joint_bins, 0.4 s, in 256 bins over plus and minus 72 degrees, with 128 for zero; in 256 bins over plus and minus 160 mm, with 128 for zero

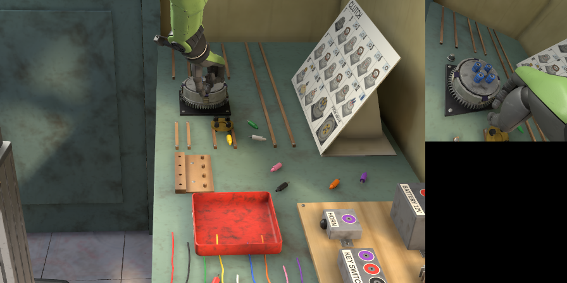R joints -48 66 95 -26 90, 271 -532 88, -1 -2 -100, 86 -52 1, 2, tips 16 34 122, 16 58 123, 6 44 73, -10 40 65. Torso joints 918. Base. Camera -1152 -597 814, 85 3 -53, 5 -100 3

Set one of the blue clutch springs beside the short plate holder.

160 104 138 65 137 33 127 113 133 126 143 133 128 128 131 128 128 130 128 128 128 128
